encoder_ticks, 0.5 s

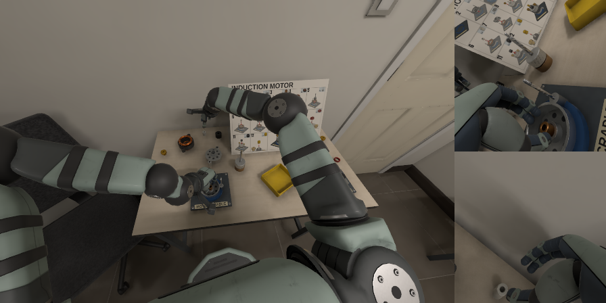R joints 111 5 45 57 36 -9 -10, 705 -72 81, 5 25 -97, 98 -18 1, 32, tips 13 17 104, 20 62 105, 5 61 105, -8 34 56. L joints 121 14 64 131 46 29 -18, 389 -31 54, 7 -4 -100, -77 64 -8, 21, tips 13 -23 104, 20 -57 105, 5 -56 105, -8 -34 56. Torso joints 633. Base. Head -16 51. Camera 128 -21 561, 61 -18 -78, -28 -96 0
3316,2104,2556,2694,2457,1943,1940,32,13,17,104,20,62,105,5,61,105,-8,34,56,3423,2202,2776,3540,2576,2375,1847,21,13,-23,104,20,-57,105,5,-56,105,-8,-34,56,633,0,0,2048,1864,2625

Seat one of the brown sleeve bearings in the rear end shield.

3316,2104,2556,2694,2457,1943,1940,32,13,17,105,20,62,105,5,61,105,-9,34,56,3425,2198,2778,3517,2579,2329,1838,22,13,-22,104,20,-57,105,5,-57,105,-8,-34,56,633,0,0,2048,1864,2625
